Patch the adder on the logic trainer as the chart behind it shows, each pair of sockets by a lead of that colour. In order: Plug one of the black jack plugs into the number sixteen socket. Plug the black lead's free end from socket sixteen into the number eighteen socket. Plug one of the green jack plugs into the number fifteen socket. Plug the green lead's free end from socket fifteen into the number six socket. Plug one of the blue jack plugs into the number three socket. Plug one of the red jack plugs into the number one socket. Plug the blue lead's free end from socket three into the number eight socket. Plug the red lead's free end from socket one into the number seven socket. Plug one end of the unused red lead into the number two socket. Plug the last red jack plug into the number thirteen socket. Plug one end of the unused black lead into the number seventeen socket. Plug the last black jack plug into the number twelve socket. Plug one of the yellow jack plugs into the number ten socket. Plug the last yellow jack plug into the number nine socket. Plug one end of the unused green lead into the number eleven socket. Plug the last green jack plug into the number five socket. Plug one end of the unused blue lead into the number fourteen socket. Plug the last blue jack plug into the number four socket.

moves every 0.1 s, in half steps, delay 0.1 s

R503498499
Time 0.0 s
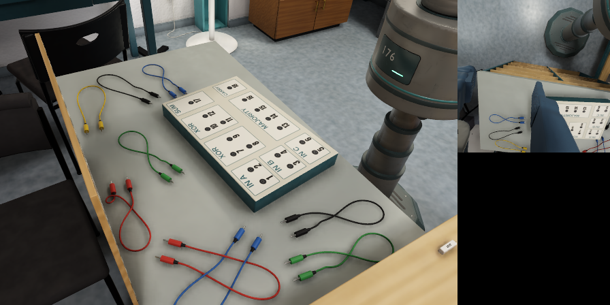C543 R540590524499600500537500407090e599453504

E510508
E536527
E570552
E599573
E611582
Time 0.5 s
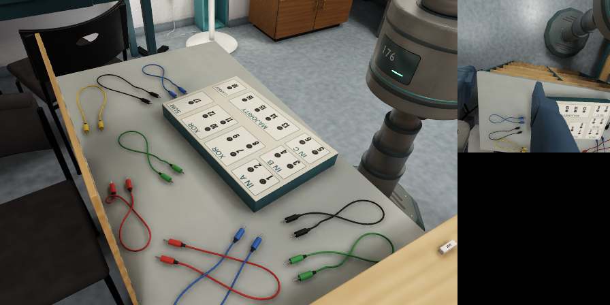C543 R540591524500600500537500407090e599454504

E601575
E571553
hold
hold
hold
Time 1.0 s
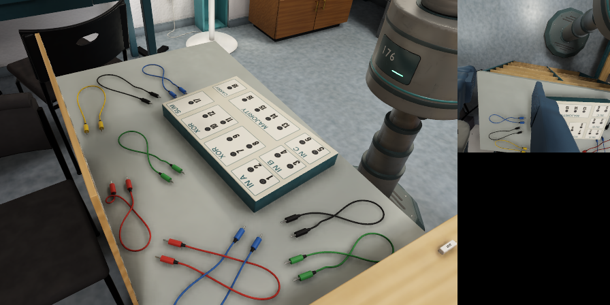C543 R540591524500600500537500407090e599454504

hold
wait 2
R502500484500500500460
R503504465501498503460
R503508439506486507460
R501512418513470512460
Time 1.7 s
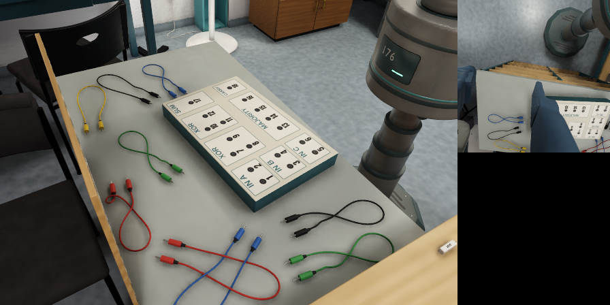C543 R540591522499600500537500407088e599453503

R501514398519454517460
R500518387524448519467
R500516391523448517500
R499516400522454514500
R498514411519458512500
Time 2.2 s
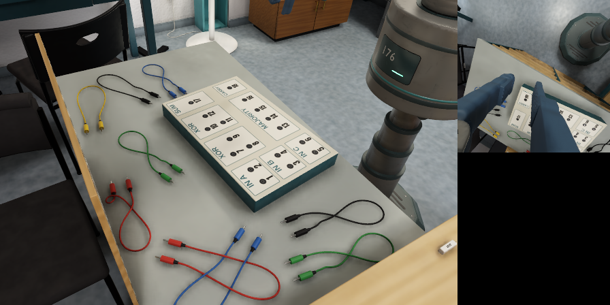C543 R539595497485598514566521428024e600451488

R500514408521458511500
R500516398525452508500
R499520382528446510500
R497520373531442510500
R497520370532442508500
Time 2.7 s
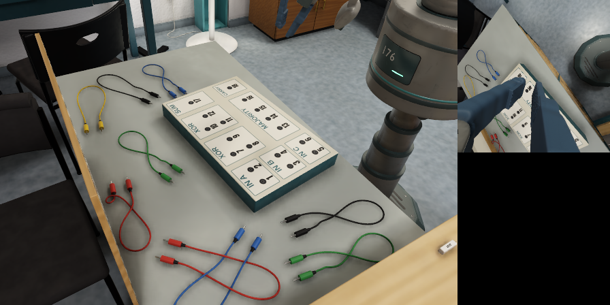C543 R539599475471593523584537460017e598454469

R498520368532442506500
R498520367532442505500
R498520367533442504500
R499520366532444503500
R498520366532444502500
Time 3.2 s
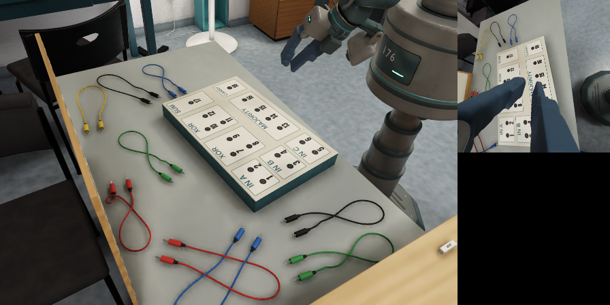C543 R538605442452583529588545517017e598465443

R497520366532442503500
R499520365532442502500
R499520364531442503500
R499520366531442505500
R499522368530440509500
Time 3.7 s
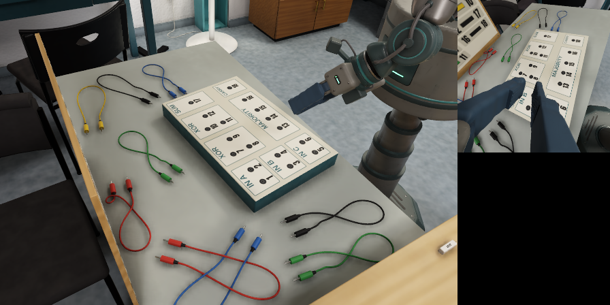C543 R538611408437574525566533567017e603478421

R498524370530440511500
R498528372530442511500
R497542378530444514500
R499560388532442516500
R499584411530442518500
